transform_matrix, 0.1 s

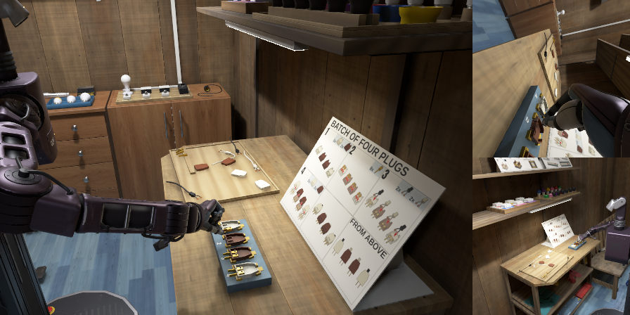R 482 -366 62, 63 -2 -78, 25 95 18, 0, tips 12 34 105, 14 44 106, 6 37 59, -9 34 52, -18 33 48. Base. Camera 270 -1044 587, 33 85 -42, 93 -37 -2
matrix: -0.734 0.251 0.631 0.482 0.307 0.951 -0.021 -0.366 -0.605 0.178 -0.776 0.062; gripper: 0.000; thumb: 0.012 0.034 0.105; index: 0.014 0.044 0.106; middle: 0.006 0.037 0.059; ring: -0.009 0.034 0.052; little: -0.018 0.033 0.048
base: 0.000 0.000 0.000

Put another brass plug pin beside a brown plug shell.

matrix: -0.735 0.251 0.630 0.482 0.306 0.952 -0.023 -0.367 -0.606 0.176 -0.776 0.048; thumb: 0.013 0.041 0.104; index: 0.015 0.041 0.104; ring: -0.009 0.034 0.053; little: -0.018 0.033 0.047
